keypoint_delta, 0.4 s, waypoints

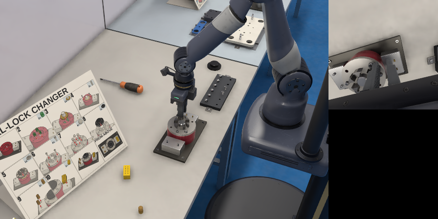R 68 991 1114, 0 100 1, 42 0 91, 16. Base. Camera 1069, 0 66 75, 100 0 0

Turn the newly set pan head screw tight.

R483500504504501503500501495 B500500500
